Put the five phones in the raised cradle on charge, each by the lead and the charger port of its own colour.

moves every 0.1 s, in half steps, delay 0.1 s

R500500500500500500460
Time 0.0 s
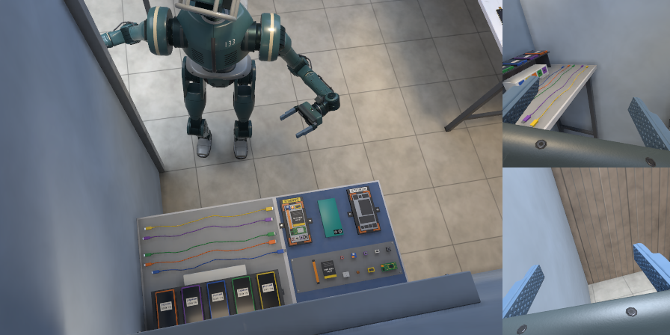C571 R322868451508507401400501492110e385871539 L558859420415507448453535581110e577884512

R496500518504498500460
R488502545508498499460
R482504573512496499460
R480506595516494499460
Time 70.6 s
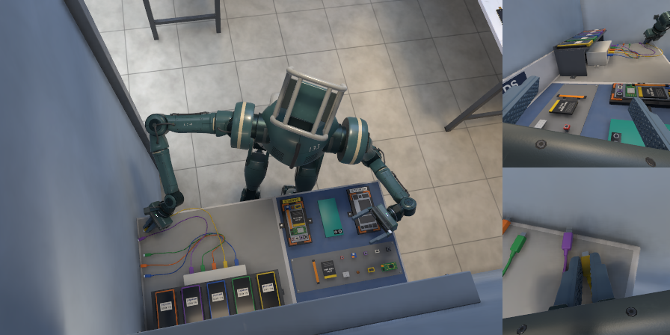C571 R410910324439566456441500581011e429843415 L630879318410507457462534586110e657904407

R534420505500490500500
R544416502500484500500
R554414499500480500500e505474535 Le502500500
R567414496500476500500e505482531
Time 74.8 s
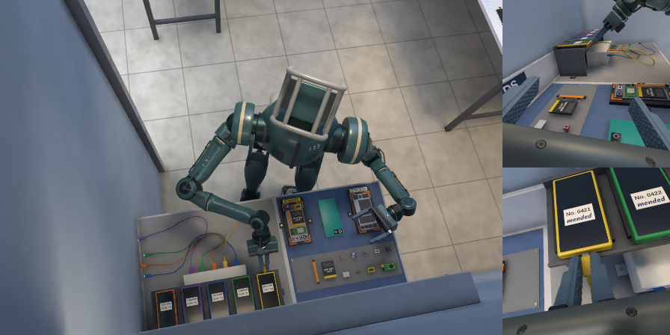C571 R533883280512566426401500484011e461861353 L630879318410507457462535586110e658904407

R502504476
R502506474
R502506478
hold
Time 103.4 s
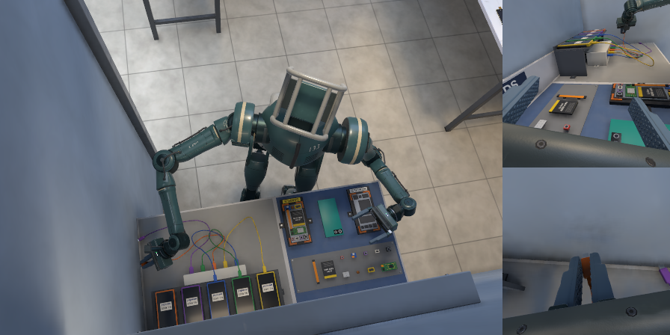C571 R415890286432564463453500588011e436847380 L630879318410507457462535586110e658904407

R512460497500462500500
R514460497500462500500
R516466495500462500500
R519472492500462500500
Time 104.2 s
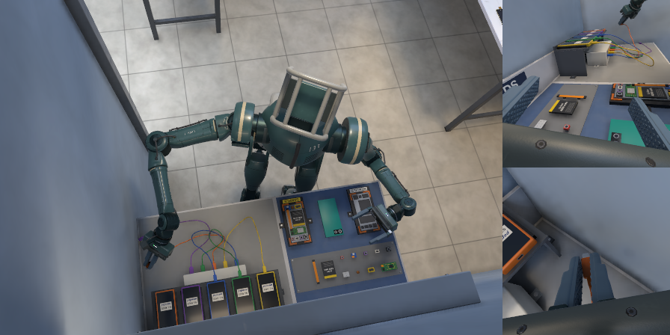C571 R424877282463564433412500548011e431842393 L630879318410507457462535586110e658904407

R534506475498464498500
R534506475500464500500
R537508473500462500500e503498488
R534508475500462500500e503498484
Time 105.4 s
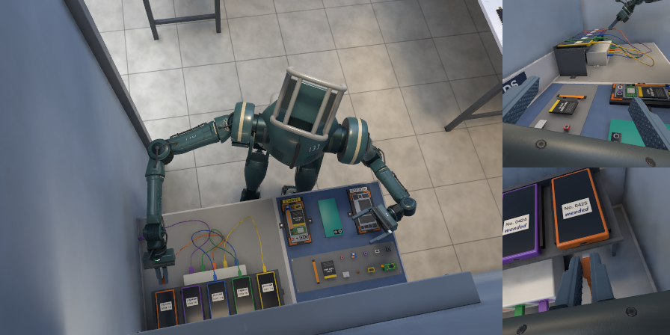C571 R437882268511564424401500485011e434845385 L630879318410507457462535586110e658904407

hold
R501500494
R501500488
R501500486
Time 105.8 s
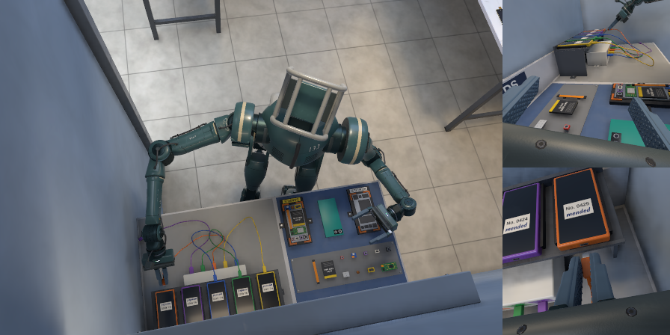C571 R437883268512564424401500484011e434845384 L630879318410507457462535586110e658904407

R501500488
R501500488
R501500486
R501502490
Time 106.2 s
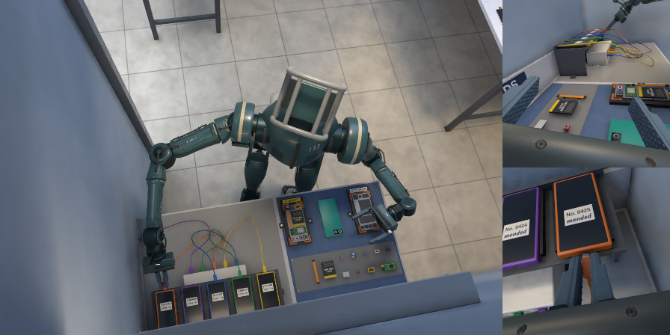C571 R438882264512564424401500484011e436845380 L630879318410507457462535586110e658904407

hold
hold
hold
hold
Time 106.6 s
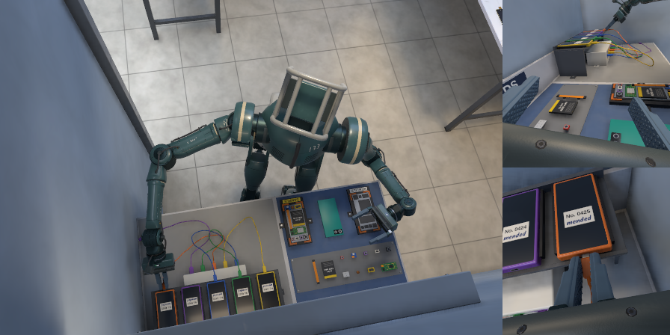C571 R438882264512564424401500484011e436845380 L630879318410507457462535586110e658904407

R503504488
R504504480
R504506476
R504508472
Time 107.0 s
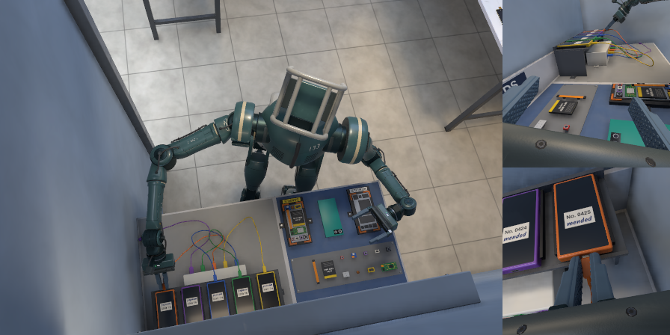C571 R438882263512565425401500484011e437846378 L630879318410507457462535586110e658904407

hold
R502506480
R501504492
R500500502496502502500
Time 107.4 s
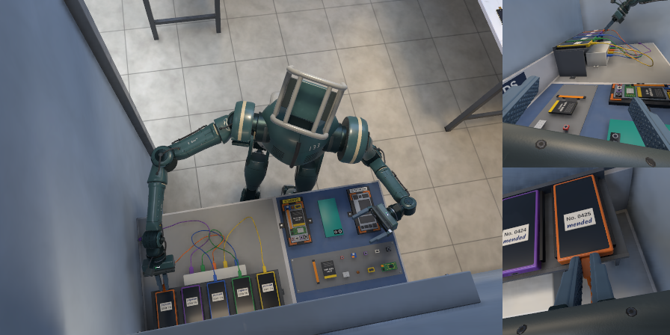C571 R438882263512565425401501484011e437846378 L630879318410507457462535586110e658904407

R500500504
hold
hold
hold
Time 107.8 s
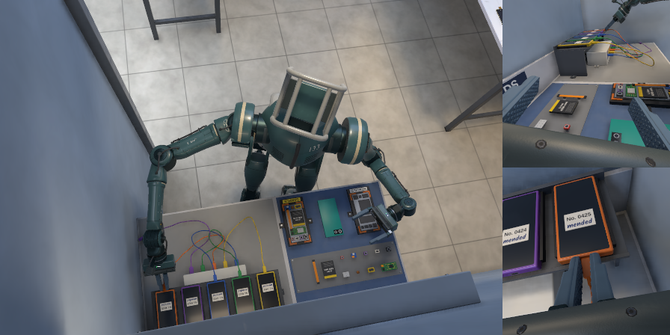C571 R438882263512564424401500485011e436845380 L630879318410507457462535586110e658904407

hold
hold
R498500504
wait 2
R498500502500500500510
R498500502500500500509
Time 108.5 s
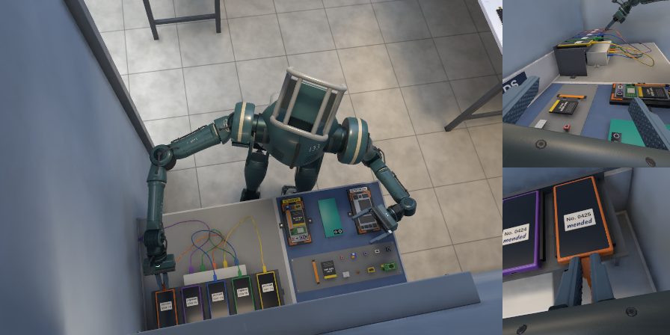C571 R438882263512564424401500485011e436845380 L630879318410507457462534586110e658904407

hold
hold
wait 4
R502500498
hold
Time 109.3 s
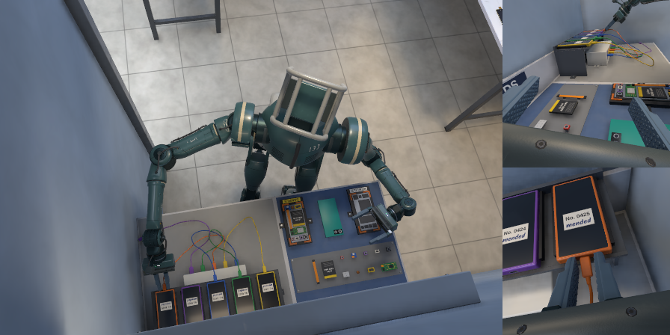C571 R438882263512564424401500485020e436845380 L630879318410507457462535586110e658904407

hold
hold
R497476514502502500500
R493454532502504500500
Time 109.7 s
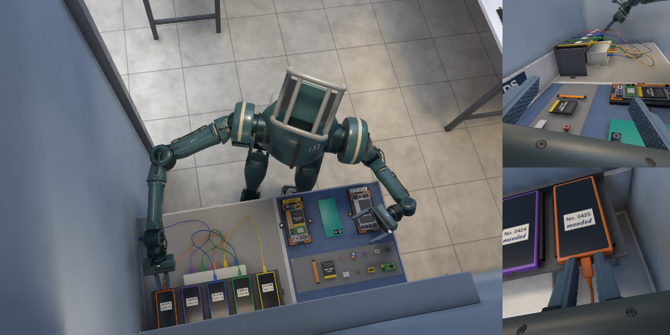C571 R438881264511564424401500485020e436845381 L630879318410507457462534586110e658904407

R487448553500514500500
R482456571500524500500
R477466582500532500500
R472478586502536500500
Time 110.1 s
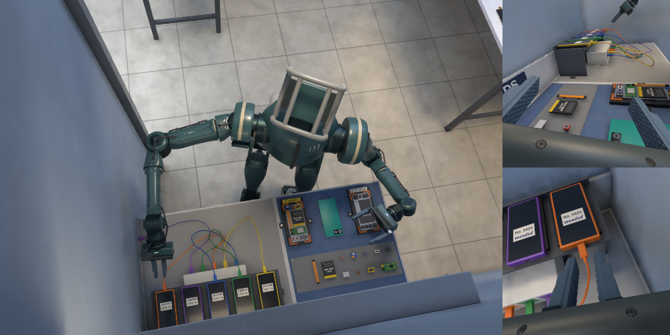C571 R434871279499564423400499501020e431840396 L630879318410507457462535586110e658904407

R470486588502538500500
R470492588500538500500
R468500590500538500500
R468508586502538498500
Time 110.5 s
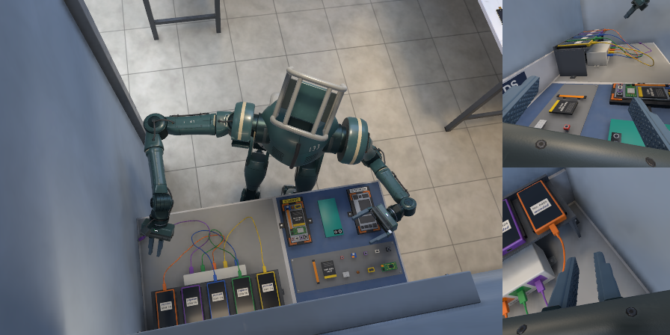C571 R428869296479564426403499526020e429838408 L630879318410507457462535586110e658904407

R471522578502538498500
R476536568500538500500
R481554557500538500500
R482568549502538500500
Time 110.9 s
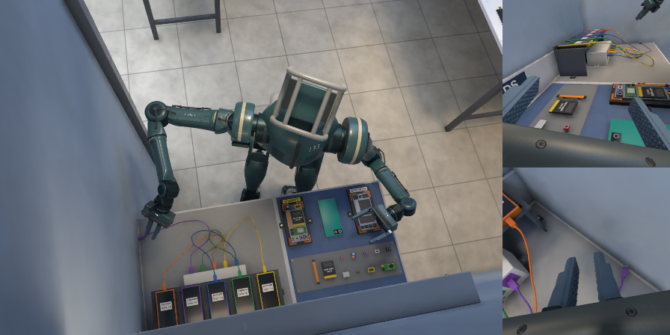C571 R422877314457564436417500556020e430837421 L630879318410507457462535586110e658904407

R484578541502538498500
R485584535500538498500
R482584522500538500500
R477580510500536500500
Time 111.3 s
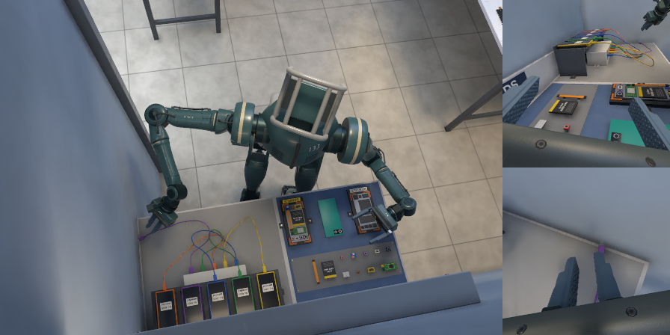C571 R418894321442565451436500577020e429839417 L630879318410507457462535586110e658904407

R480564500500528500500
R484544497500520500500
R492520495
R498506498
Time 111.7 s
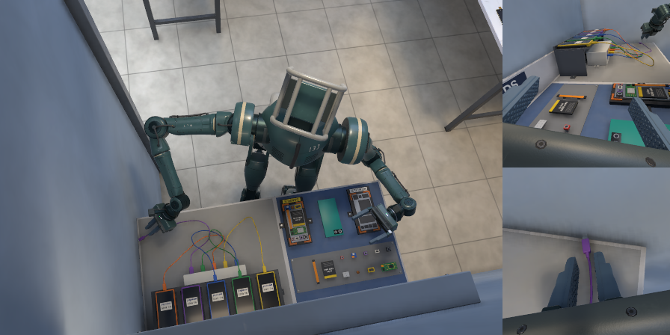C571 R415905320435565461448500586020e429843409 L630879318410507457462535586110e658904407

hold
hold
R483508490
R468518481502502498500e500500480
R466522477
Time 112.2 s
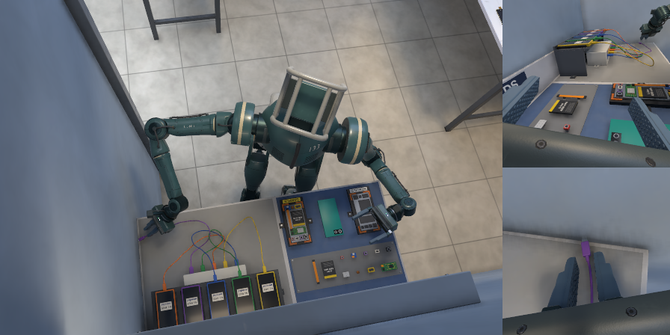C571 R411907318435565461449500586020e429843407 L630879318410507457462535586110e658904407

R468520477
R477522486
R485520491
R491518493
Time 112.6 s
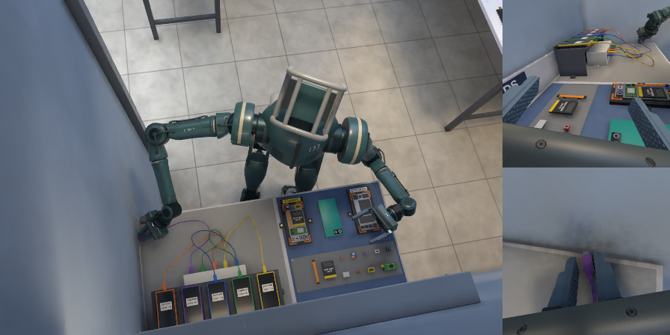C571 R406911315435566462449500586020e430844404 L630879318410507457462535586110e658904407

R492516495
R494510499
hold
hold
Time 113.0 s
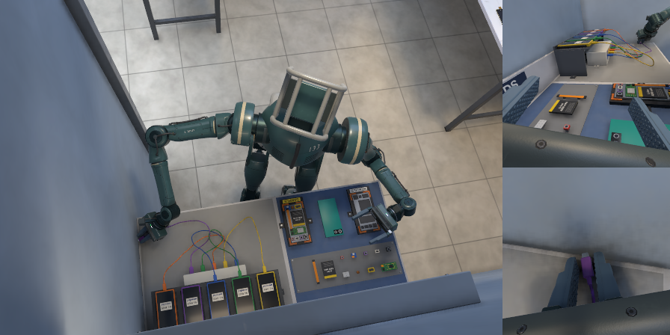C571 R404913314435566462449500586020e430845402 L630879318410507457462535586110e658904407

R500500500500500500480
hold
hold
hold
hold
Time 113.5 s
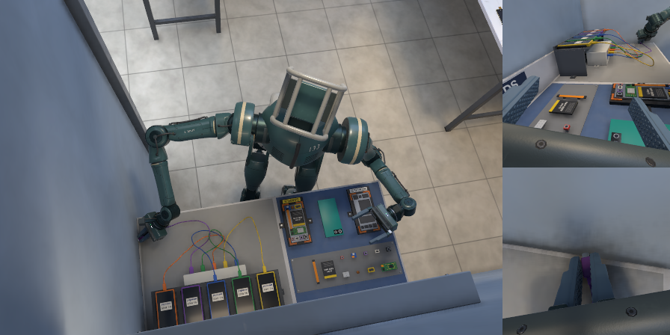C571 R404913314435566462449500586011e430845402 L630879318410507457462535586110e658904407

hold
R506474503
R512444503500498500500
R520424502500490500500
R526418500500482500500
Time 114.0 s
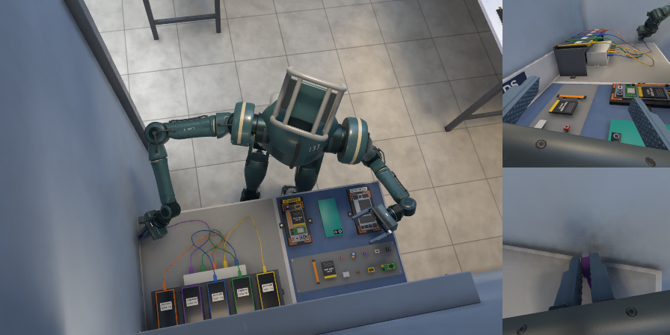C571 R407903315436566460446500584011e429843406 L630879318410507457462535586110e658904407

R530414499500474500500
R537414495500466500500
R541424488500464500500
R546436480500464500500
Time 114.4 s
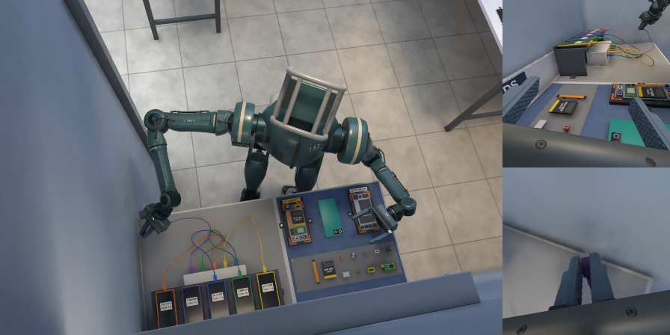C571 R415885314447566446428499570011e429839416 L630879318410507457462535586110e658904407

R553450473500464500500
R559464463500464498500
R568480454500464498500
R573494446500464500500
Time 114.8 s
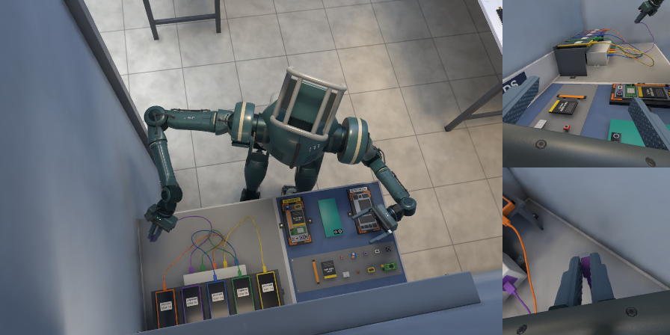C571 R428877306464566434412499548011e429838415 L630879318410507457462535586110e658904407

R575498442498464500500
R573500442500464500500
R576502440500464500500e503502448
R574504440500466498500e505500444 Le498502500
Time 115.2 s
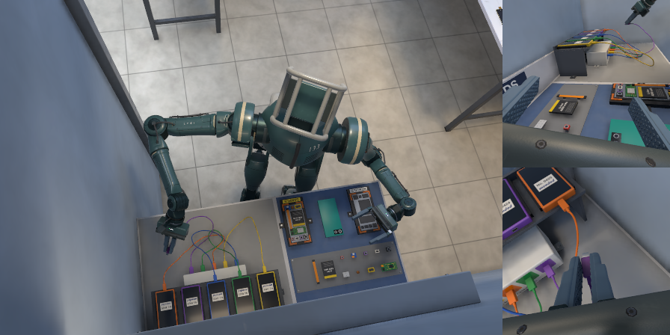C571 R443877295480566427403499525011e429839407 L630879318410507457462535586110e658904407

R568506438500466498500e507502442
R562510435500464500500
R548516438498468500500
R533522445498474500500
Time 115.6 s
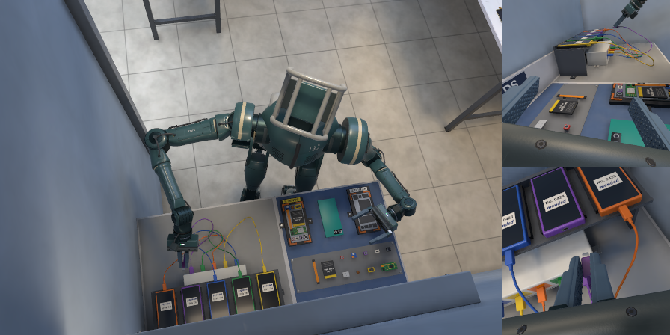C571 R457878281500566425400499499011e431840394 L630879318410507457462535586110e658905407

R520520454500478500500
R511518465500484500500
R504512482500492500500
hold
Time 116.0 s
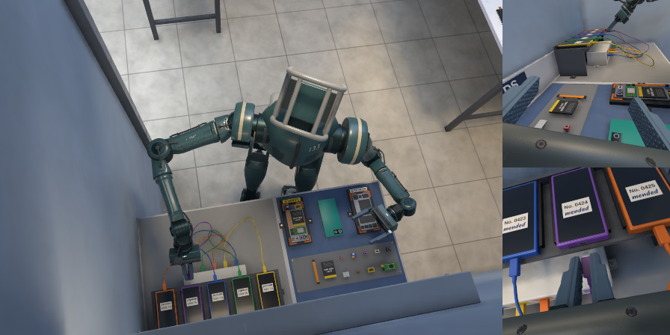C571 R461883272511566426401500485011e434842385 L630879318410507457462535586110e658905407

R498498500
hold
hold
R503498494
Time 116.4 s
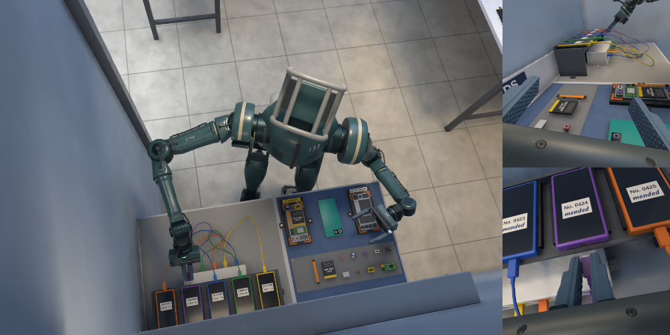C571 R461883272511566426401499485011e434842384 L630879318410507457462535586110e658905407

R503498488498498500500
R503498488
R503500490
R501500488
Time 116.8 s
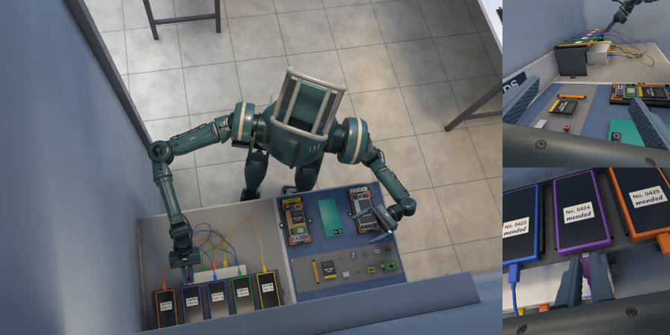C571 R461882270512565425401499484011e435842383 L630879318410507457462535586110e658905407

R501500486
R501500490
hold
hold
R501502486
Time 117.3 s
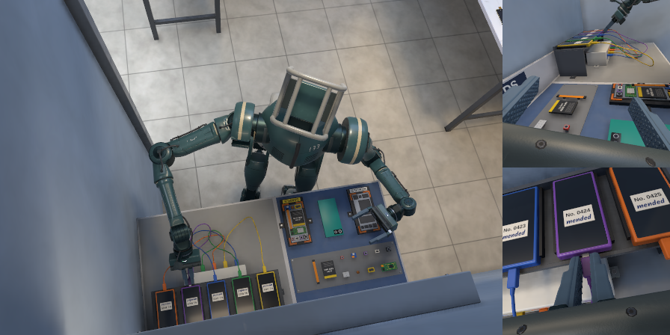C571 R461882268512566426401499484011e435843381 L630879318410507457462535586110e658905407

R504504480
R504504474
R502506472
R502506476
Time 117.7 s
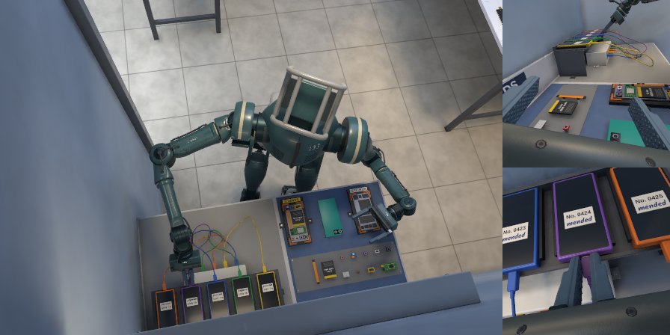C571 R462883267512566426401499484012e436843379 L630879318410507457462535586110e658905407

R502506478
R501502490
R498500500
R500500502
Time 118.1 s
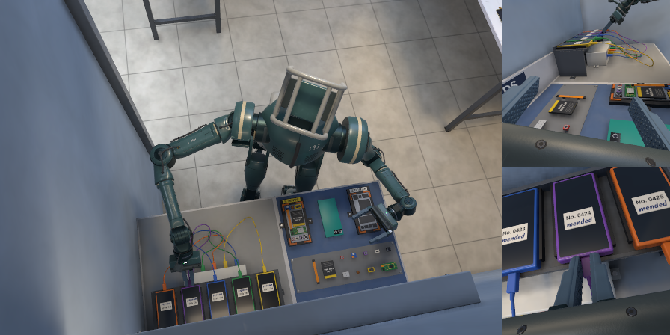C571 R462883267512566426401499484011e436843380 L630879318410507457462535586110e658905407

hold
hold
R500498500
hold
R500498500500500498510
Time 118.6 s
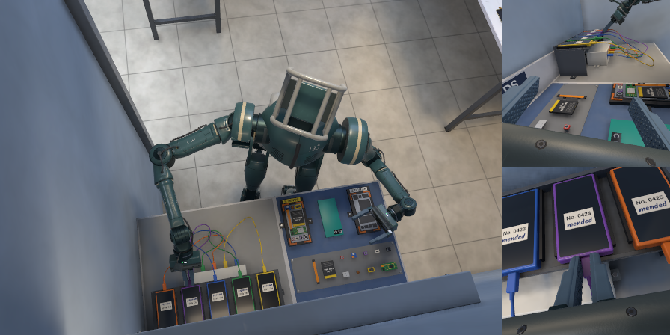C571 R462883267512565425401499484011e436843380 L630879318410507457462535586110e658905407

R500498500500500500509
R500500502500500500500
hold
R497490506
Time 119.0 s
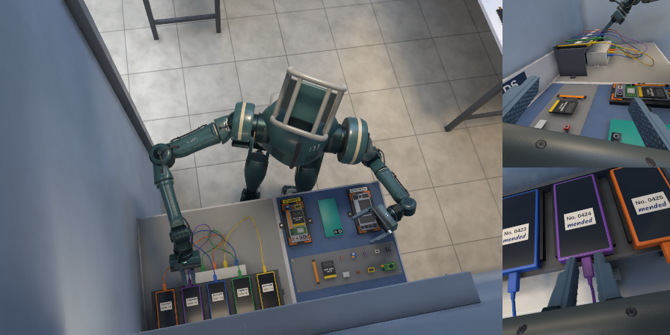C571 R462882267512565425401500484020e436843380 L630879318410507457462535586110e658905407

R497472516
R496456528500500500540
R494450540500500500540
R492448549500500500540
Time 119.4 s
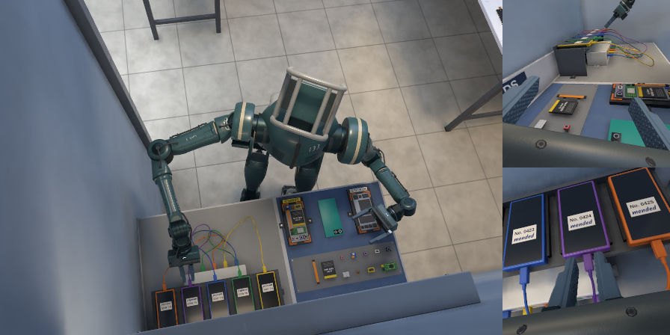C571 R461874273512565425401500484030e433840386 L630879318410507457462535586110e658905407

R491446561500500500540
R490450567500500500540
R490452565500500500532
R491460555
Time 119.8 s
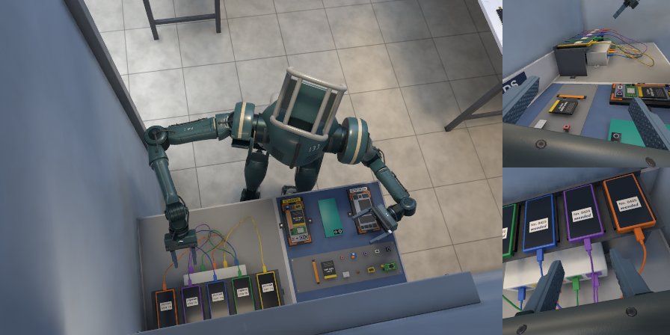C571 R458863287512565425401500484066e430838399 L630879318410507457462535586110e658905407

R492470539
R496484524
hold
hold
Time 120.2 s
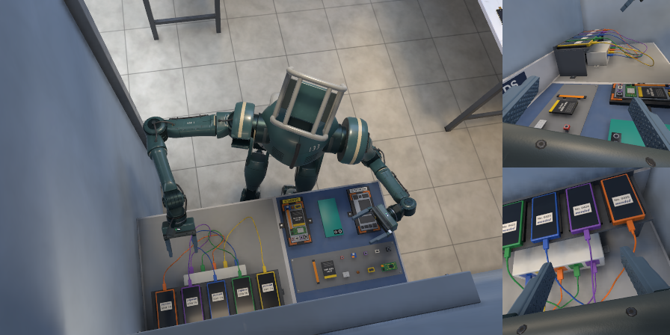C571 R457859293512565425401500484080e429837404 L630879318410507457462535586110e658905407

hold
hold
hold
hold
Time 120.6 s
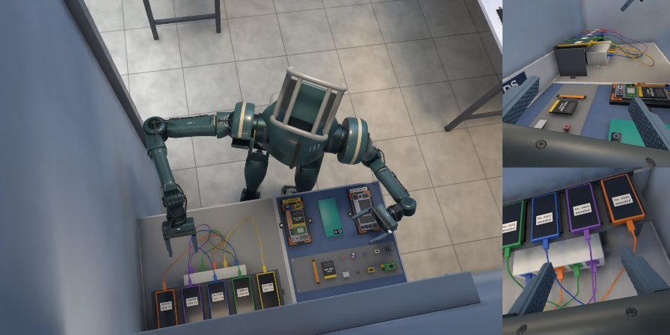C571 R457859293512565425401500484080e429837404 L630879318410507457462535586110e658905407

hold
hold
hold
hold
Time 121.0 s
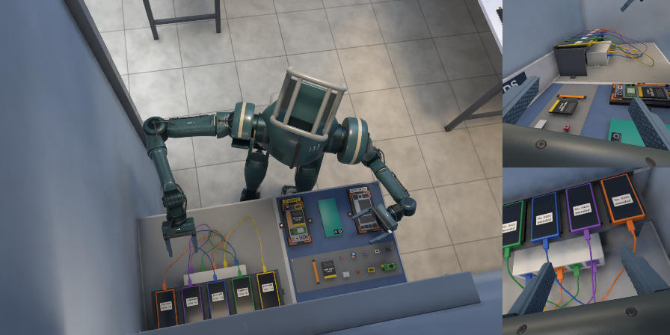C571 R457859293512565425401500484080e429837404 L630879318410507457462535586110e658905407

done
